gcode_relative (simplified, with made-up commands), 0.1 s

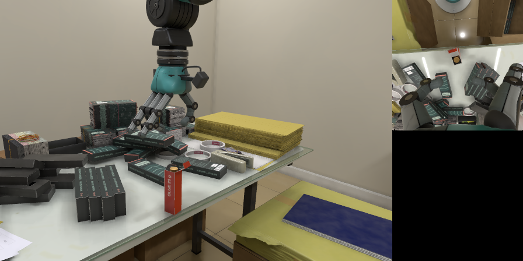R 545 24 188, -1 0 -100, -1 100 0, 46, tips 0 -31 108, 19 86 109, 0 29 109, -19 86 109. Camera 124 379 335, 68 -68 -26, -70 -71 3

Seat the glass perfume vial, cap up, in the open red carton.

M2
